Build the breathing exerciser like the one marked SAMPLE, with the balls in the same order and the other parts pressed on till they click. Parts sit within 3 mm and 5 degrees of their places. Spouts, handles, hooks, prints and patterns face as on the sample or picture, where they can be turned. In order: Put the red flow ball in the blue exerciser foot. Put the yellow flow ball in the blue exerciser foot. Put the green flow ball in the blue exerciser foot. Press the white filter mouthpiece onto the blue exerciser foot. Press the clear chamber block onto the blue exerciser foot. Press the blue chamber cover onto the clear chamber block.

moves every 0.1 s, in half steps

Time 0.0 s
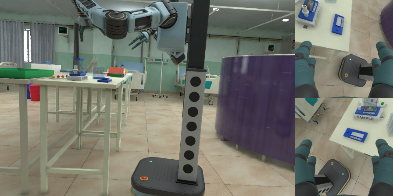C508 R475451674441558444453531582112t519434631i519566631m481566631r481434631e560472688 L421455566514565575594467510112t519566631i519434631m481434631r481566631e466455483

R501498499 L501500499
B501499504
B504496516
B508491531
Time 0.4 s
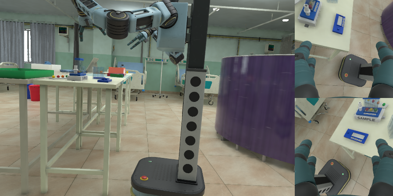C508 R471451673443558442450531581112t519434631i519566631m481566631r481434631e557472689 L420455563512564576594467513112t519566631i519434631m481434631r481566631e467455482

B511487546
R500502503 B514484557
B517482566
L503498500 B518480571
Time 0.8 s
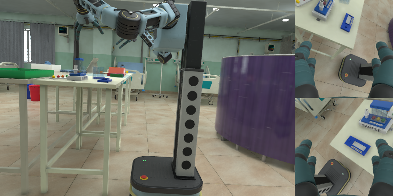C508 R450452667454558433437531571112t519434631i519566631m481566631r481434631e534472697 L419455550498565576590467530112t519566631i519434631m481434631r481566631e478455478

B518480573
B518481570
L504498498 B516483563
B514486553
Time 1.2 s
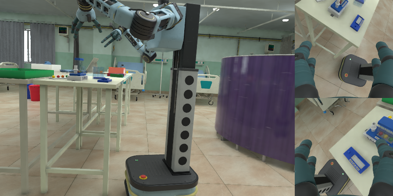C508 R428452655468558425424532557112t519434631i519566631m481566631r481434631e504472701 L420455535483565574582467547112t519566631i519434631m481434631r481566631e494455476

B510489541
B506493527
B502497512
hold
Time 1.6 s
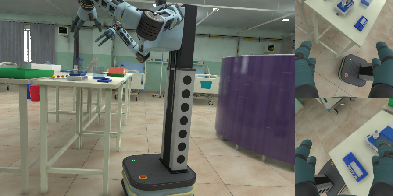C508 R421452650473558423420531552112t519434631i519566631m481566631r481434631e491472701 L422455529478565573579467552112t519566631i519434631m481434631r481566631e501455475

hold
hold
hold
hold
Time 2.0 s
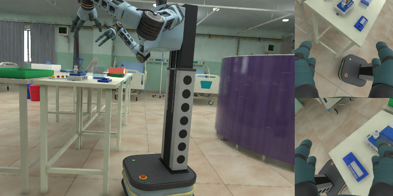C508 R421452650473558423420531552112t519434631i519566631m481566631r481434631e491472701 L422455529478565573579467552112t519566631i519434631m481434631r481566631e500455475

hold
hold
Re494506495
Re485516486
Re476524478
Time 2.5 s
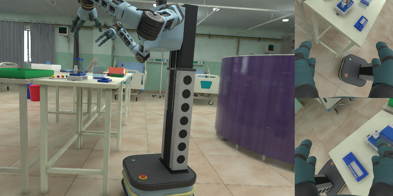C508 R421452650473558423420531552112t519434631i519566631m481566631r481434631e490473700 L422455529478565573579467552112t519566631i519434631m481434631r481566631e500455475

R499500499t500511500i500490500m500490500r500510500
R491502498503502500500t500512500i500488500m500488500r500512500
R476506497t500511500i500489500m500489500r500511500
R460512493506504500500t500510499i500490499m500490499r500510499
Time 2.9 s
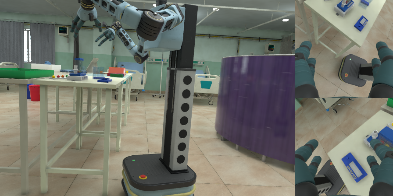C508 R419452649473559424421531553091t519447631i519554632m481554632r481446632e487475698 L422455529478565573579467552112t519566631i519434631m481434631r481566631e500455475

R442518493508506500500t500511500i500489500m500489500r500511500
R423522489511510500500t500511500i500489500m500489500r500511500
R410526488513512501500t500512500i500489500m500489500r500511500
R403528487513512501500t500511500i500489500m500489500r500511500
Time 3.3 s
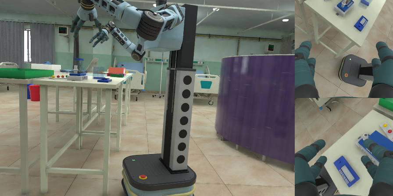C508 R405457648470564430424528558064t519461631i519542631m481542631r481458631e481469702 L422455529478565573579467552112t519566631i519434631m481434631r481566631e500455475

R402530486513512501500t500512500i500489500m500489500r500511500
R400530484514512502500t500510500i500489500m500489500r500511500
R400532484514512502500t500505500i500494500m500494500r500506500e447422519
R402534486514512502500t500503500i500495500m500495500r500505500
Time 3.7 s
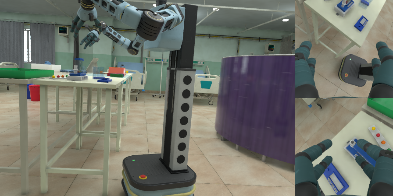C508 R387462645466570437427523564044t519471631i519531631m481531631r481469631e472458705 L422455529478565573579467552112t519566631i519434631m481434631r481566631e500455475

R402538489514514502500t500502499i500497499m500497499r500503499e439426501
R403542493514514502500t500508499i500489498m500489498r500511498e431468477
R403544493514514502500t500502499i500496499m500496499r500504499e427512455
R405546488513512501500t500499500i500499500m500499500r500501500
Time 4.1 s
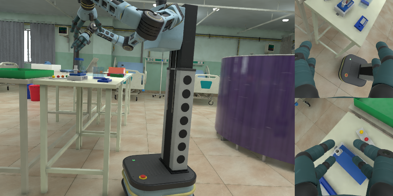C508 R370470644462575445432518571032t519476630i519525630m481525630r481475630e460450703 L422455529478565573579467552112t519566631i519434631m481434631r481566631e500455475

R409550484514512502500
R413556482514512502500t500498501
R417560484514512502500
R422566485516512501500
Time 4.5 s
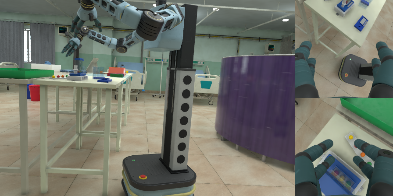C508 R354480642460579454437513577037t519473631i519526631m481526631r481474631e449456692 L422455529478565573579467552112t519566631i519434631m481434631r481566631e501455475

R427572487516512501500
R436576487514512502500
R447576489514512502500
R460574490511510502500
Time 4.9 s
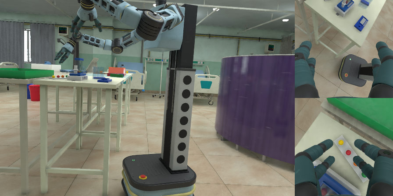C508 R343494640457582463442506581037t519473631i519526631m481526631r481474631e441458681 L422455529478565573579467552112t519566631i519434631m481434631r481566631e501455475

R473568494510508501500
R483564495510508501500
R489554498
R494544497507506501500
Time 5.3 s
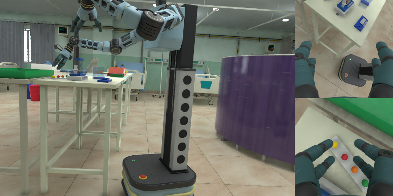C508 R340505640456584469445502584037t519473631i519526631m481526631r481474631e439460675 L422455529478565573579467552112t519566631i519434631m481434631r481566631e501455475

R499534499
R501524499504504501500
R503516500
hold
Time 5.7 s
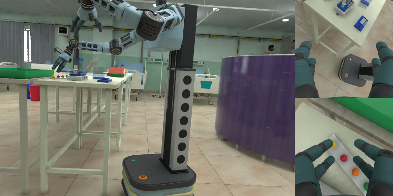C508 R339509639455585472447500585037t519473631i519526631m481526631r481474631e439461674 L422455529478565573579467552112t519566631i519434631m481434631r481566631e501455475

hold
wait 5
R506496500
hold
hold
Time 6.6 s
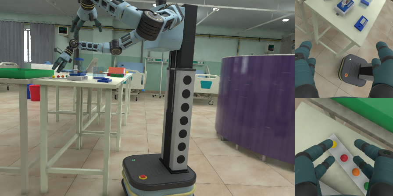C508 R340509639455585472447500585037t519473631i519526631m481526631r481474631e439461674 L422455529478565573579467552112t519566631i519434631m481434631r481566631e501455475

hold
hold
R501508501
R501520501
R503532500
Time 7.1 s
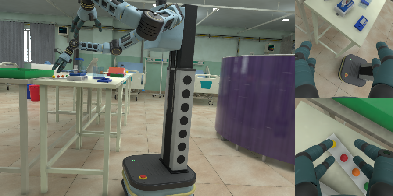C508 R340510640455585472447500585037t519473631i519526631m481526631r481474631e439462674 L422455529478565573579467552112t519566631i519434631m481434631r481566631e501455475

R503536500
R503530500
R503522500
R503512500
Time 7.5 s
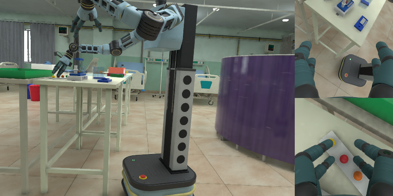C508 R340516639455585472447500585037t519473631i519526631m481526631r481474631e439463672 L422455529478565573579467552112t519566631i519434631m481434631r481566631e501455475

hold
hold
hold
Rm500495501r500505501
Rm500493500r500507500
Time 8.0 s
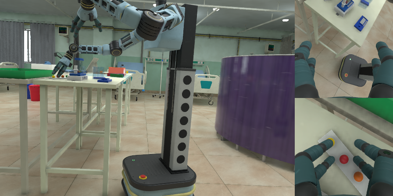C508 R340517640455585472447500585037t519473631i519526631m481526631r481474631e439463672 L422455529478565573579467552112t519566631i519434631m481434631r481566631e501455475

Rm500493499r500507499
Rm500492499r500508499
Rm500492499r500508499
Rm500493499r500507499
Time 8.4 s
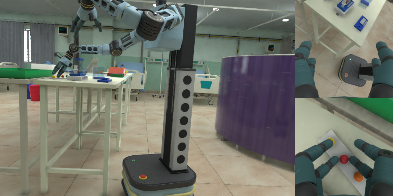C508 R340517639455585472447500585037t519473631i519526631m481517630r481483630e439463672 L422455529478565573579467552112t519566631i519434631m481434631r481566631e501455475

Rm500493499r500507499
Rm500492498r500508498
hold
hold
R503486500
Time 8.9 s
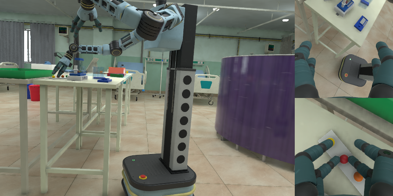C508 R340517640455585472447500585037t519473631i519526631m481516631r481485631e439463672 L422455529478565573579467552112t519566631i519434631m481434631r481566631e501455475

R506470497501498499500
R512446490501492499500
R526430478503488497500e499490513
R545426457506482497500
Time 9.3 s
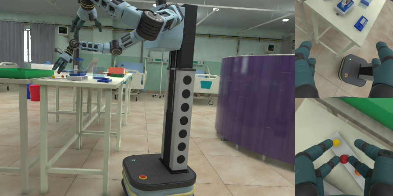C508 R342508637457585471443499582037t519473631i519526631m481515631r481485631e440462674 L422455529478565573579467552112t519566631i519434631m481434631r481566631e501455475

R565434435507478495500
R582452420508476494500
R591470413507476493500
R595486411507474493500
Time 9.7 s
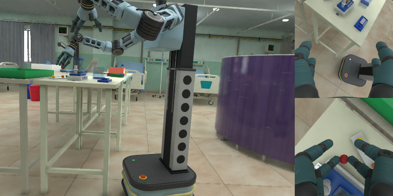C508 R356500624463588470432497574037t519473631i519526631m481515631r481485631e442462678 L422455529478565573579467552112t519566631i519434631m481434631r481566631e501455475

R598494411505474494500
R606500421505474494500
R613502433507474493500
R623502458507474493500
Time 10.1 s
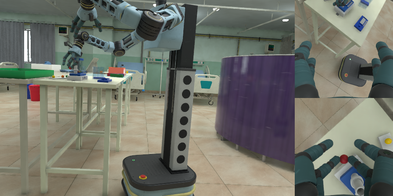C508 R373500610471590469422496563037t519473631i519526631m481515631r481485631e444463680 L422455529478565573579467552112t519566631i519434631m481434631r481566631e501455475

R628502482507474493500e531506537
R628502512507476493500
R625502536507476493500
R616504557507476493500
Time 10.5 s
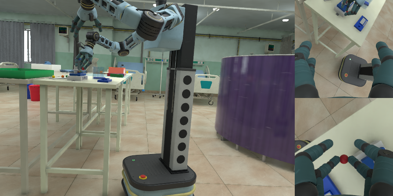C508 R395500612478592469414496551037t519473631i519526631m481515631r481485631e451462689 L422455529478564573579467552112t519566631i519434631m481434631r481566631e501455475

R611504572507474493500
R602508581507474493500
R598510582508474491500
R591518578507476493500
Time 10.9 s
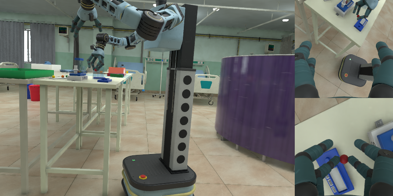C508 R413502626485594470407497537037t519473631i519526631m481515631r481485631e462449704 L422455529478564573579467552112t519566631i519434631m481434631r481566631e500455475

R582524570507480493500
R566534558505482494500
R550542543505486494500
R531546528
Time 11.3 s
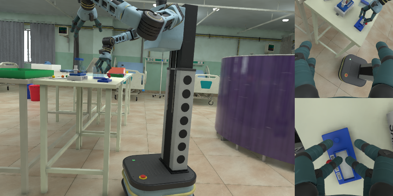C508 R424508635491596472404499528037t519473631i519526631m481510629r481491629e468430710 L422455529478564573579467552112t519566631i519434631m481434631r481566631e500455475

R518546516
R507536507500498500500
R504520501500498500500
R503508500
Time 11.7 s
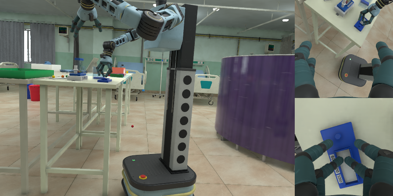C508 R425514636492596472403500526037t519473631i519526631m481509629r481492629e469431710 L422455529478565573579467552112t519566631i519434631m481434631r481566631e500455475

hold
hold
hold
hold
